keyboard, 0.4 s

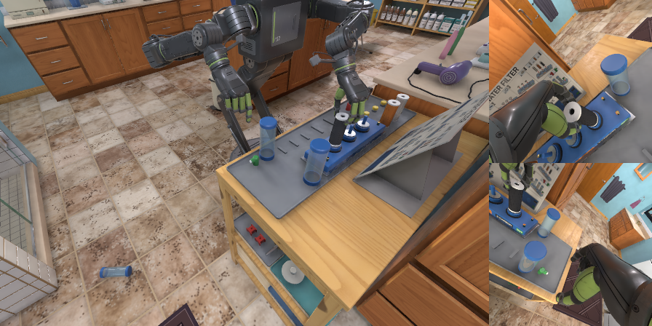R -30 384 612, 1 100 0, 61 -1 -79, 52, tips 15 1 124, 15 92 126, 6 44 75, -10 40 66, -22 39 60. L 305 424 627, 0 100 -1, -45 1 89, 36, tips 15 -18 125, 24 -69 125, 6 -69 125, -10 -43 56, -22 -42 51. Base. Camera 1379, -2 70 71, 100 3 0

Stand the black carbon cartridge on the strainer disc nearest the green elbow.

L> d1 r9 z29 thumb 0 12 0 index 0 -17 0 middle 0 -18 0 ring 0 2 5 little 0 1 4
